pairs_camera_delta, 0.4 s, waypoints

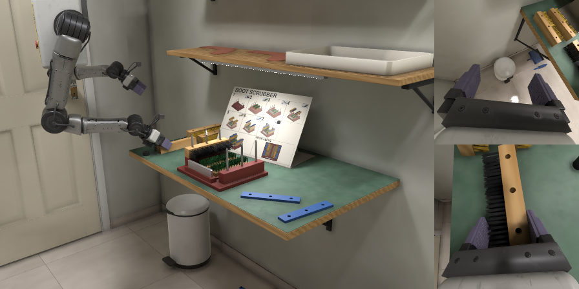R -244 0 1970, 63 49 60, 63 13 -77, 69. L -405 -295 2325, 78 58 23, 5 31 -95, 92. Base. Camera 638, -3 -95 -31

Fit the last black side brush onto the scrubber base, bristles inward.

R: position x=+6 y=-47 z=-28 grip=-12 | L: position x=+0 y=+0 z=+0 | base forward=+0 left=+0 turn_left=+0.0
